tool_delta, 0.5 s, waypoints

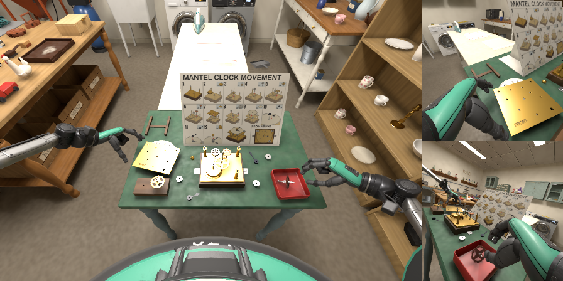R 326 540 272, -64 75 13, -43 -50 75, 23, tips 15 28 125, 24 66 125, 6 65 125, -10 40 66, -21 39 59. L -312 573 414, 53 84 -15, -26 -1 -97, 96, tips 15 12 123, 23 -105 124, 6 -100 125, -10 -40 66, -21 -39 60. Base. Head 0 52. Camera 1489, 0 78 62, 100 0 0

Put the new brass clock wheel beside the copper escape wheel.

R500500500500500500501t500501500i500500500m500501499r500500500l499500499 L529517500491490518483t500488501i501515501m500508500r500500500l500500499 B500500500 E500500
